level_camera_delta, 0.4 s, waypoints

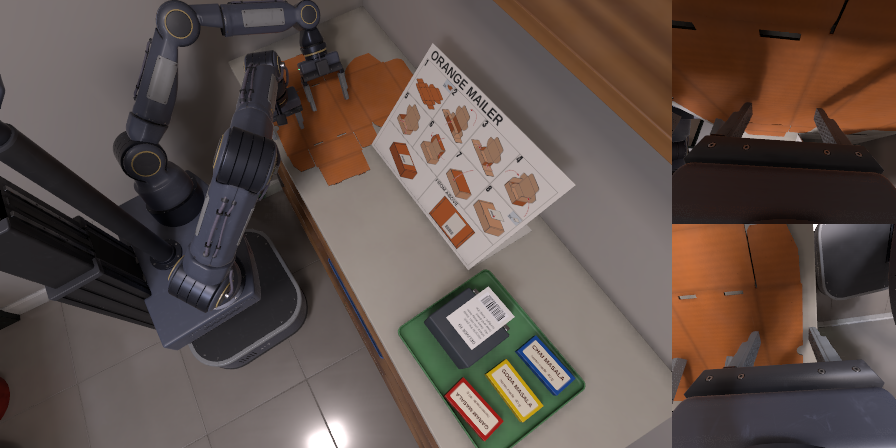R -186 834 658, 6 100 2, -92 6 -38, 70. L -69 842 760, 24 79 -57, 92 0 38, 90. Base. Camera 865, -6 91 40, 100 6 0

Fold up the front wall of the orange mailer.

R500500500 L500512500 B500500500
